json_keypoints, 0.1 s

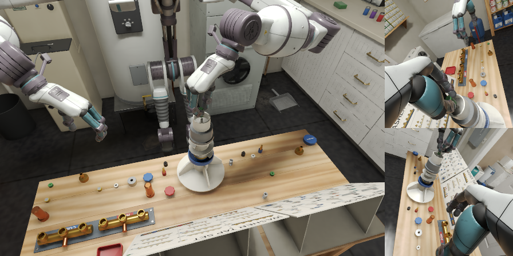R 528 -355 332, 0 1 -100, 53 85 1, 84, tips 21 6 153, 33 110 155, 9 110 154. L 556 5 370, 0 -1 -100, -49 87 0, 4, tips 21 -44 153, 34 -68 155, 9 -69 154. Camera 1079 -138 835, -68 15 -72, 23 97 -2
{"right": {"points": [527.9, -356.6, 452.2, 500.6, -399.1, 331.6, 555.2, -311.0, 332.7], "thumb": [21.4, 5.9, 152.9], "index": [33.5, 109.8, 154.6], "middle": [9.0, 110.2, 154.2]}, "left": {"points": [556.3, 5.2, 490.5, 549.8, 15.0, 370.4, 561.7, -5.9, 370.5], "thumb": [20.8, -43.6, 152.7], "index": [33.6, -67.5, 155.1], "middle": [8.5, -68.6, 153.8]}}

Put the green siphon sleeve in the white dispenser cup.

{"right": {"points": [528.0, -356.0, 452.5, 500.8, -398.4, 332.0, 555.2, -310.6, 333.1], "thumb": [21.4, 6.2, 152.9], "index": [33.4, 109.7, 154.7], "middle": [9.0, 110.9, 154.1]}, "left": {"points": [556.3, 5.9, 489.4, 550.9, 13.9, 369.4, 560.7, -3.5, 369.4], "thumb": [22.3, -53.1, 149.9], "index": [31.8, -60.0, 152.3], "middle": [8.8, -65.9, 152.8]}}
